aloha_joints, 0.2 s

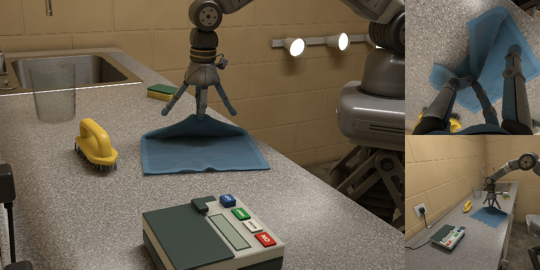R joints -30 51 71 -1 57 -88, 449 235 82, 1 0 -100, -48 88 -1, 0, tips 0 -6 124, 81 0 120, 0 7 123, -85 0 118. Torso joints 319. Camera 145 1172 428, 28 -88 -38, -95 -32 4
[-0.527, 0.889, 1.241, -0.018, 0.996, -1.530, 0.00, 0.000, -0.006, 0.124, 0.081, 0.000, 0.120, 0.000, 0.007, 0.123, -0.085, 0.000, 0.118, 0.319]

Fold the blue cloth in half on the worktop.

[-0.604, 0.913, 1.216, -0.015, 0.999, -1.455, 0.00, 0.000, 0.019, 0.105, 0.084, 0.000, 0.117, 0.000, -0.026, 0.095, -0.085, 0.000, 0.118, 0.319]
